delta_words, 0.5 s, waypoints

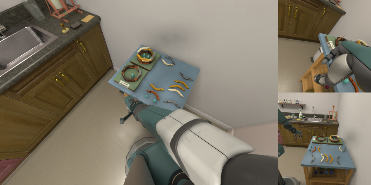R -68 622 210, -16 99 -6, -32 1 95, 22, tips 15 21 124, 15 73 126, 6 43 74. Base. Head 62 63. Camera 740, 0 89 45, 100 0 0

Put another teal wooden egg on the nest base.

R right 127 down 48 away 127 cw 20 open 1t500499500i500501500m500500500 B500500500
